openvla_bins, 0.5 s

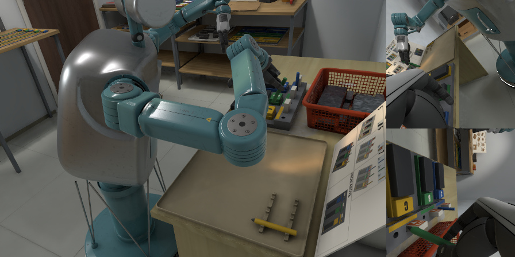R 273 -136 922, 72 61 34, 13 -60 79, 1, tips 16 35 124, 16 56 125, 6 45 63. L 129 -354 1283, 10 84 54, -2 -54 84, 29, tips 15 -16 124, 15 -77 126, 6 -43 74. Base. Camera 1317, -9 -84 -54

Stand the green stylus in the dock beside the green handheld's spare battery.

173 95 195 110 151 68 1 128 128 128 128 128 128 128 128 128 128 128 128 128 128 128 78 128 128 128 128 128 128 128 128 128 128 128 128
